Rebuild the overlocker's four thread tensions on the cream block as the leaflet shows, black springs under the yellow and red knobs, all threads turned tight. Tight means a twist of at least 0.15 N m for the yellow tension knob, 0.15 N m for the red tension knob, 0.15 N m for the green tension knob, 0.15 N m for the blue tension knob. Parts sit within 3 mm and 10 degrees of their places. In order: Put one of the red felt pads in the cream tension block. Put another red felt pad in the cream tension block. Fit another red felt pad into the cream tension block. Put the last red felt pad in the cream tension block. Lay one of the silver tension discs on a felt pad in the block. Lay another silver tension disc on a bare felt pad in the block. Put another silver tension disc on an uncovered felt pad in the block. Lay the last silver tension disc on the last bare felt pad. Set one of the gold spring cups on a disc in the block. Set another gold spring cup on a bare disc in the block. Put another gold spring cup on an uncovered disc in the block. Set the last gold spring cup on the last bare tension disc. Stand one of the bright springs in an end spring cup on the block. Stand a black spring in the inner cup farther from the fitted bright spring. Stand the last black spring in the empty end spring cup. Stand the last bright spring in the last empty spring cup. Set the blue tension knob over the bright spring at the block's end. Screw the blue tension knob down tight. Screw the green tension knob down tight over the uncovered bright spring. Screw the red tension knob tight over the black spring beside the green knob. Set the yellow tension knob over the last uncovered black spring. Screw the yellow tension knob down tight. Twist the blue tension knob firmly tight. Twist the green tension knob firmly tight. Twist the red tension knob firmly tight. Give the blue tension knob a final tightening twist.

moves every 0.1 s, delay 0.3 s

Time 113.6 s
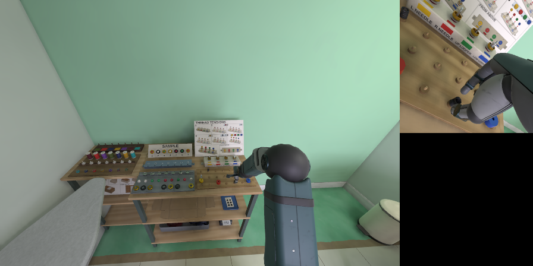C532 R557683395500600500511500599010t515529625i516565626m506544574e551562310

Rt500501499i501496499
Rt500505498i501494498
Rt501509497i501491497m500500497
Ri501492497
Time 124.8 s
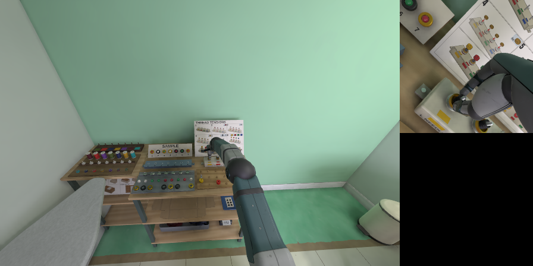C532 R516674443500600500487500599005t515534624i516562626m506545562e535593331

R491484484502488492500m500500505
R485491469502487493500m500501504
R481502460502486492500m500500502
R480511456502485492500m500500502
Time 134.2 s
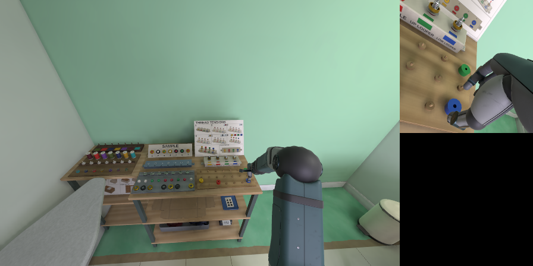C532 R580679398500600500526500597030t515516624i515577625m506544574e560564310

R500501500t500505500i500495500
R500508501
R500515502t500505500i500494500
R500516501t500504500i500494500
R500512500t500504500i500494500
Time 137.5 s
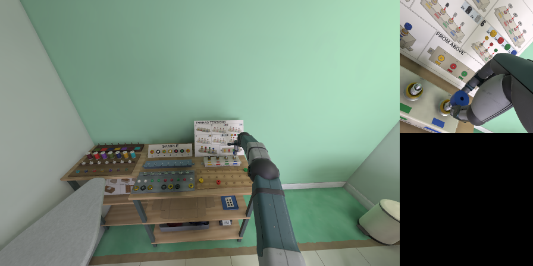C532 R565666446500600500512500599013t515526624i515563625m507544563e555594332

R502500499501507505500
R501501500500505503500
R500502500
R500502500
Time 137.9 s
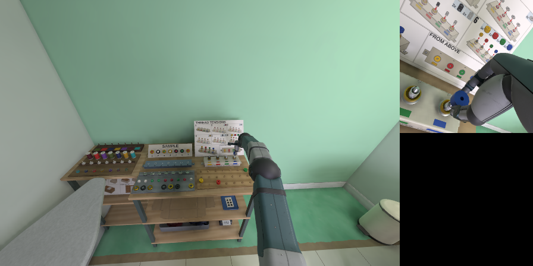C532 R566666446493600502522499597013t515526624i515563625m507544563e556592331

R500502500
R500505500
R500507500
R499505500500500500500
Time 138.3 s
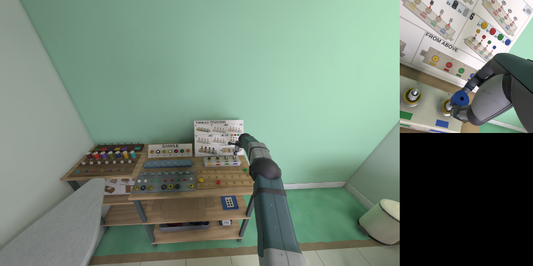C532 R566667446491600502525500597013t515526624i515563625m507544563e556593331

hold
R500501500
hold
Rt501508498i501491498m500501499
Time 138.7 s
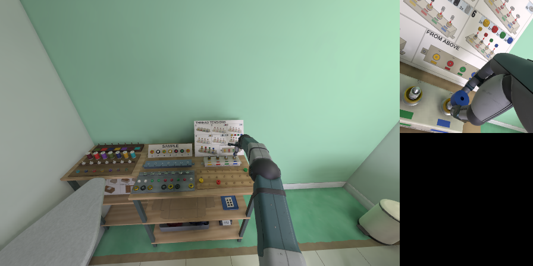C532 R566669446491600502525500597012t515527624i515564625m507544563e556594331

Rt500503499i500497499m500500499
Rt500499500i500501500m500499500
Rt500497500i500503500m500499501
Rt500495500i500505500m500500501
Rt500493500i500508500m500500505
Rt500497500i500506500m500500506
Ri500503500m499499507
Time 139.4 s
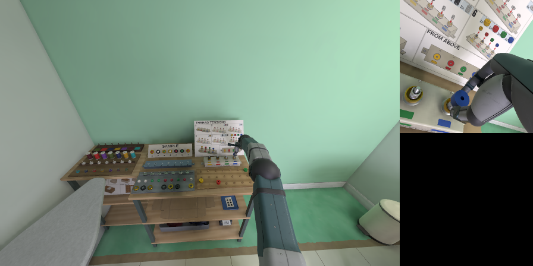C532 R566670446491600502525500597017t515523624i515567626m507544564e556594332

Rt500501500m499500506
hold
hold
R500500500500497498500m500500502
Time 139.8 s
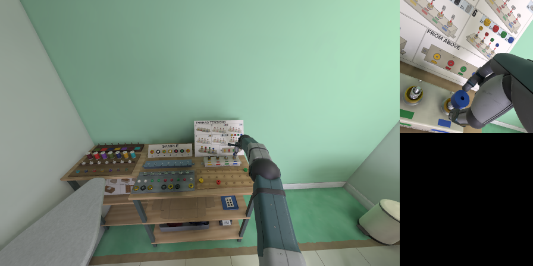C532 R566670446491600502525500597023t515520624i515573626m506543571e556594332

R499500500499493495500
R498500500499491494500
R499500500499492494500
hold
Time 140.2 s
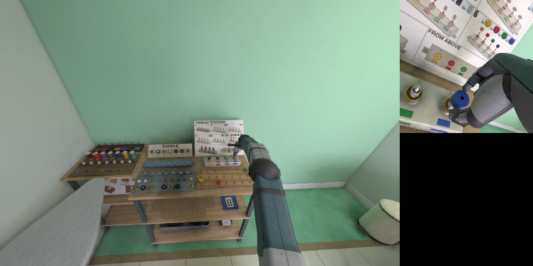C532 R566670446495600501520500598022t515521624i515573626m506543574e556594332

R500500500500499499500
hold
hold
R499500495
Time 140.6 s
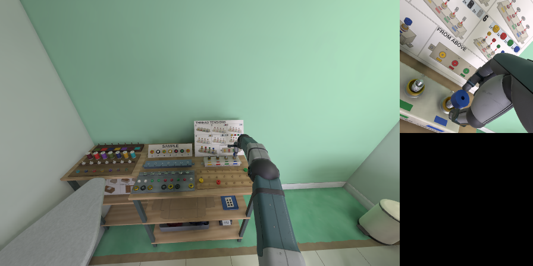C532 R566670446500600500513500599022t515521624i515573626m506543574e555595332

R499501489
R503500488
R508500490500501500500
R509500489499502500500i500495499
R505500486i500493499
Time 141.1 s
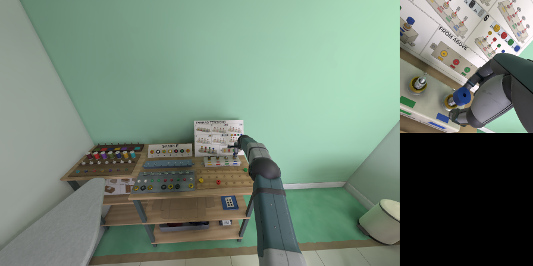C532 R566670443500600501513499599024t515521624i515576626m506543574e555590330

R498500486i501492499
R492500488500499500500i501491499
R487500492500498500500i502491499
R484500496i501495500
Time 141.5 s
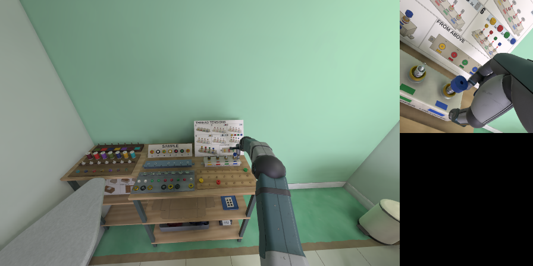C532 R568670439500600500515500599025t515521624i514577626m506543574e556586328

R483500503500497500500
R485501509i501502501
R492502513499498500500i501505501
R497502514i500507501
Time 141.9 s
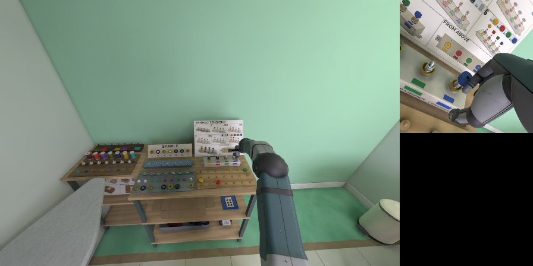C532 R564670436500600501513499599019t515521624i515567625m506543574e554582326

R503502514500500500500i499509501
R509501512500501500500i498510501
R515500507500502500500i498509501
R517500501500503500500i498506500
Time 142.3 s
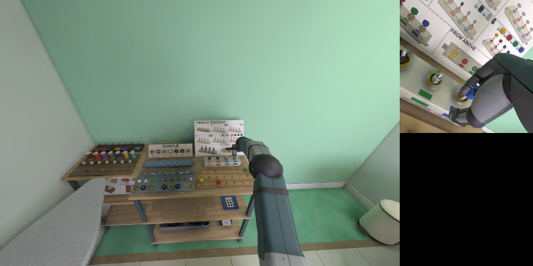C532 R561670440500600500511500599018t515521624i517565625m506543574e553586329

R516500495
R512500490500502500500i499497500
R505500488i499495500
R500500487i500494500
